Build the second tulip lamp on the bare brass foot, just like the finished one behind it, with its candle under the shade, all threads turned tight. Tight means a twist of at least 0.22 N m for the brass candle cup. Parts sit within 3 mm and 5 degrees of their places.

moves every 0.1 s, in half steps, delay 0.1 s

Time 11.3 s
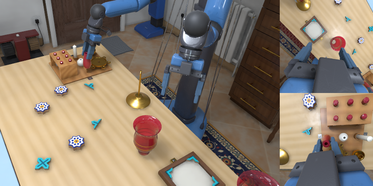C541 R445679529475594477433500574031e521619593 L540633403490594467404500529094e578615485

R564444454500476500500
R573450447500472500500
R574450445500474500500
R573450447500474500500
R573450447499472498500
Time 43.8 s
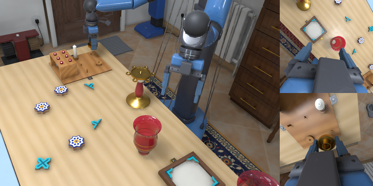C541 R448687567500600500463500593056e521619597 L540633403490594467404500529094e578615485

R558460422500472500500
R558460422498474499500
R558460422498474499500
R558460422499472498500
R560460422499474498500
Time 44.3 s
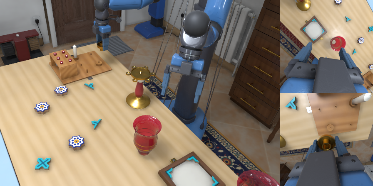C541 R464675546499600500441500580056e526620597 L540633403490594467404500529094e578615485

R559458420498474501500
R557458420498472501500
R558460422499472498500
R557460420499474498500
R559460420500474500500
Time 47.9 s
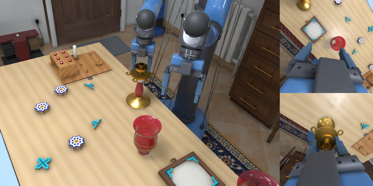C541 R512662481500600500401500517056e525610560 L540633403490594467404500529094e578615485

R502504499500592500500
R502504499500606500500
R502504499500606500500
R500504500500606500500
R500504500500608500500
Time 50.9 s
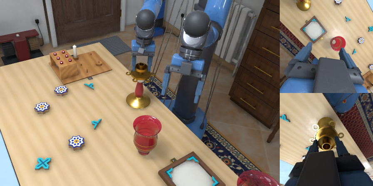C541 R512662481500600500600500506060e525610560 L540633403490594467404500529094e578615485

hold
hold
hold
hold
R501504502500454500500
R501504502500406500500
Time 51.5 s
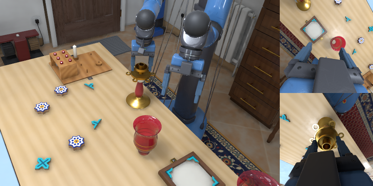C541 R512662481500600500600500506064e525610560 L540633403490594467404500529094e578615485

R500502500500392500500
R500502500500392500500
R500502500500394500500
R500502500500392500500
R500502500500392500500
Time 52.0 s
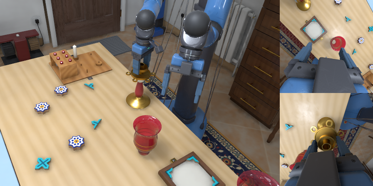C541 R512663481500600500551500586064e525610560 L540633403490594467404500529094e578615485

R500502500500394500500
R500502500500392500500
R501502502500392500500
R501502502500392500500
R500502500500392500500
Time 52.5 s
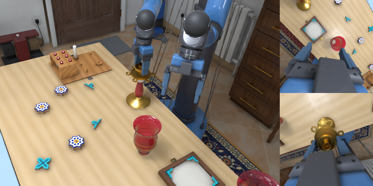C541 R512663481500600500451500587064e525610560 L540633403490594467404500529094e578615485

R500502500500392500500
R500502500500392500500
R500502500500394500500
R500502500501392502500
R500502500501392502500
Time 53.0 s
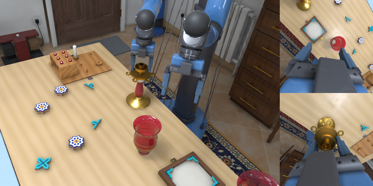C541 R512663482500600500400500502064e525610560 L540633403490594467404500529094e578615485

R500502500500394500500
R500502500500392500500
R500502500500392500500
R500502500500392500500
R500502500500392500500
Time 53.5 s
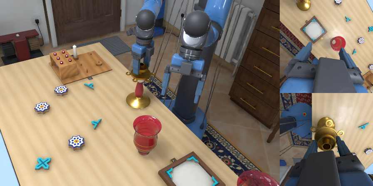C541 R512663481500600500448500414064e525610560 L540633403490594467404500529094e578615485

R500502500500394500500
R500502500500394500500
R501502502500392500500
R501502502500392500500
R500502500500392500500
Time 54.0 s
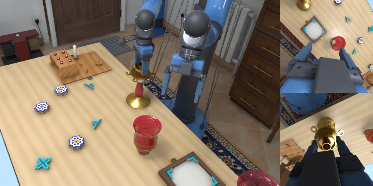C541 R512663481500600500548500412064e525610560 L540633403490594467404500529094e578615485

R500502500500400500500
R500502500498440501500
R500502500498480501500
hold
R500502500500500500486
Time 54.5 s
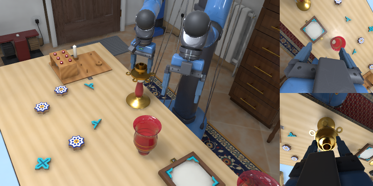C541 R512663482500600500593500463064e525610560 L540633403490594467404500529094e578615485

hold
hold
hold
hold
R500502500
R500502500500502500492
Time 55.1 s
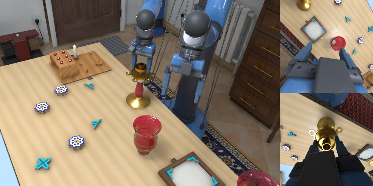C541 R512663481500600500593500463056e525610560 L540633403490594467404500529094e578615485

hold
hold
R500502500500546500500
R500502500500592500500
R500502500500606500500
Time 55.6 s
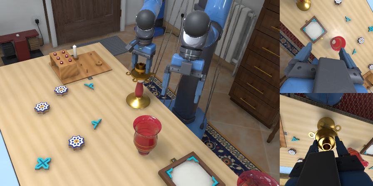C541 R512663481500600500581500441056e525610560 L540633403490594467404500529094e578615485

R500502500500608500500
R500502500500608500500
R500502500500608500500
R500502500500606500500
R500502500500608500500
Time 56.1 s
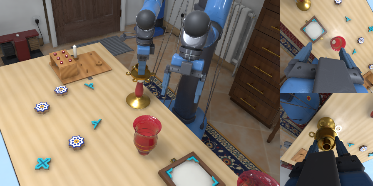C541 R512663481500600500490500401056e525610560 L540633403490594467404500529094e578615485

R500502500500608500500
R501502502500608500500
R501502502500608500500
R501502502500608500500
R501502502500608500500
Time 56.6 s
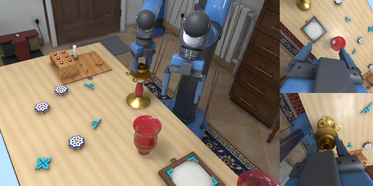C541 R512663481500600500409500459056e525610560 L540633403490594467404500529094e578615485

R501502502498608501500
R501502502498608501500
R501502502500608500500
R501502502500608500500
R501502502500606500500
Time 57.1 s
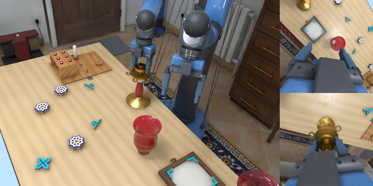C541 R512663481500600500419500558056e525610560 L540633403490594467404500529094e578615485

R501502502500608500500
R501502502500608500500
R501502502500608500500
R501502502500608500500
R501502502500608500500
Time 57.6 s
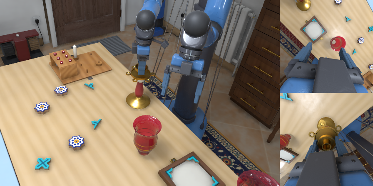C541 R512663481500600500509500600056e525610560 L540633403490594467404500529094e578615485

R500502500500606500500
R500502500500606500500
R500502500498608501500
R500502500500608500500
R500502500500600500500
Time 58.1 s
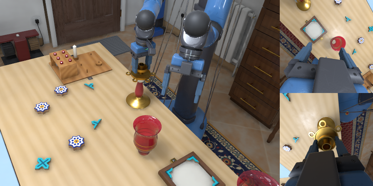C541 R512663481500600500591500542056e525610560 L540633403490594467404500529094e578615485

R500502500500562500500
hold
hold
R500502500500500500500
R500502500500500500510
R500502500500500500508
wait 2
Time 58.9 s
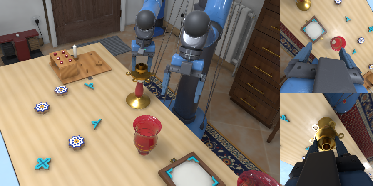C541 R512663481500600500600500506056e525610560 L540633403490594467404500529094e578615485

hold
hold
R500502500500492500500
R500502500500454500500
R500502500500414500500
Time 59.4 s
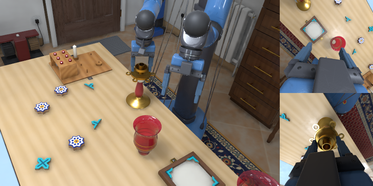C541 R512663481500600500599500513064e525610560 L540633403490594467404500529094e578615485

R500502500500396500500
R501502502500392500500
R501502502500392500500
R500502500500392500500
R500502500500392500500
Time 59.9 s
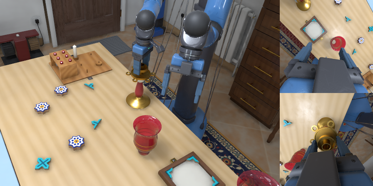C541 R512663482500600500542500591064e525610560 L540633403490594467404500529094e578615485

R500502500500392500500
R500502500500394500500
R500502500500392500500
R500502500500392500500
R500502500500394500500
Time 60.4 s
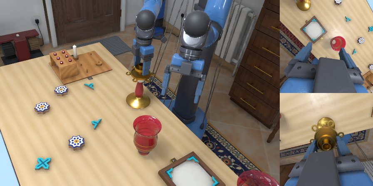C541 R512663482500600500442500582064e525610560 L540633403490594467404500529094e578615485

R500502500500394500500
R500502500500392500500
R500502500500392500500
R500502500500392500500
R500502500500392500500
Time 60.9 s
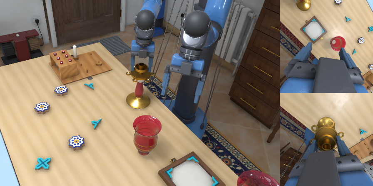C541 R512663481500600500400500492064e525610560 L540633403490594467404500529094e578615485

R500502500501392502500
R500502500501392502500
R502502501500392500500
R501502502500392500500
R500502500500392500500
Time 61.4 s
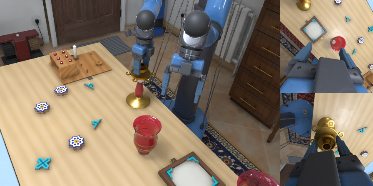C541 R512663482500600500457500410064e525610560 L540633403490594467404500529094e578615485

R500502500500392500500
R500502500500394500500
R500502500500394500500
R500502500500392500500
R500502500500392500500
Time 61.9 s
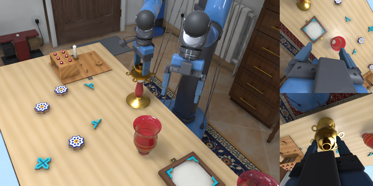C541 R512663481500600500556500417064e525610560 L540633403490594467404500529094e578615485

R500502500500400500500
R500502500500440500500
R500502500500480500500
hold
R501502502498500501486
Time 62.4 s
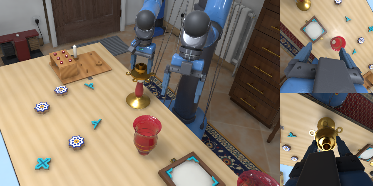C541 R512663481500600500593500463064e525610560 L540633403490594467404500529094e578615485

hold
R500502500
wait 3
R499502498500500500491
hold
hold
R500502500500548500500
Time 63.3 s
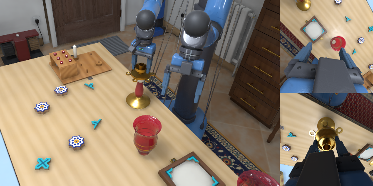C541 R512663482500600500593500463056e525610560 L540633403490594467404500529094e578615485

R500502500500594500500
R500502500500606500500
R498502501500606500500
R498502501500608500500
R498502501500608500500
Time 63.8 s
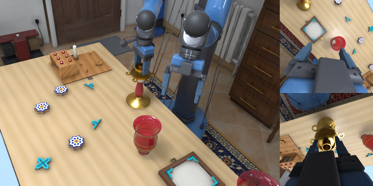C541 R513663482500600500541500409056e525610560 L540633403490594467404500529094e578615485

R498502501500608500500
R498502501500608500500
R498502501500608500500
R499502502500608500500
R499502502500608500500
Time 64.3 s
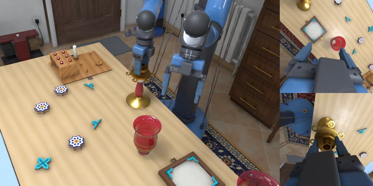C541 R513663481500600500441500419056e525610560 L540633403490594467404500529094e578615485

R499502502500608500500
R499502502498608501500
R499502502498608501500
R501502502500608500500
R501502502500608500500
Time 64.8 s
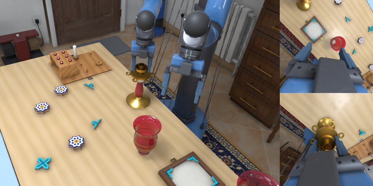C541 R512663481500600500400500510056e525610560 L540633403490594467404500529094e578615485

R501502502500608500500
R501502502500608500500
R501502502500608500500
R501502502500608500500
R502502501500608500500
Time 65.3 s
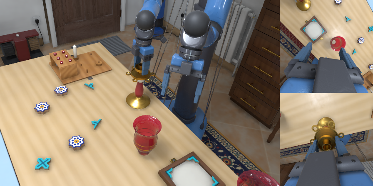C541 R512663481500600500459500591056e525610560 L540633403490594467404500529094e578615485

R502502501500606500500
R502502501500608500500
R502502501500608500500
R502502499500608500500
R502502499500608500500
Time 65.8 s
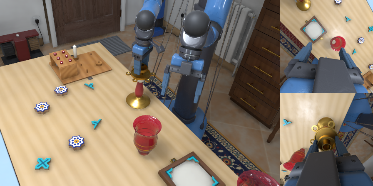C541 R512663482500600500558500581056e525610560 L540633403490594467404500529094e578615485

R502502499500606500500
R502502499500600500500
R500502500500562500500
R500502500500520500500
hold
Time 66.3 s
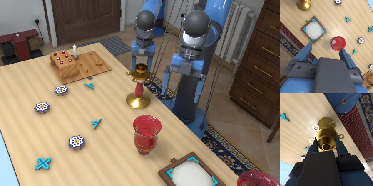C541 R512663482500600500600500507056e525610560 L540633403490594467404500529094e578615485

hold
R499502498500500500510
R499502498500500500508
hold
hold
R500502500500492500500
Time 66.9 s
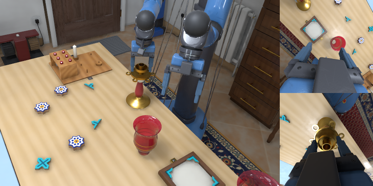C541 R512663481500600500600500505066e525610560 L540633403490594467404500529094e578615485

R501502502500454500500
R501502502500412500500
R501502502500394500500
R500502500500392500500
R500502500500392500500
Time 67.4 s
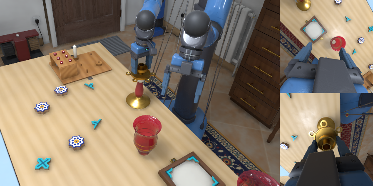C541 R512663482500600500575500566064e525610560 L540633403490594467404500529094e578615485

R500502500500392500500
R500502500500392500500
R500502500500392500500
R500502500500394500500
R500502500500392500500
